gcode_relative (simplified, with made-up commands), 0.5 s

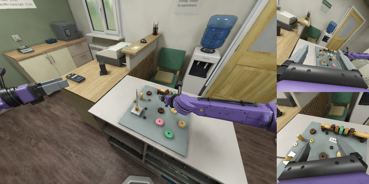R 576 -157 166, 81 11 -58, 14 -99 0, 88. L 433 351 364, 78 -62 -11, -56 -76 32, 94. Base. Camera 133 5 607, 73 5 -68, 6 -100 0

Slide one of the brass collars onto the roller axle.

T1 G91 G1 X56.0 Y76.1 Z-68.2 A0.2 B0.2 C-5.3 S38.8
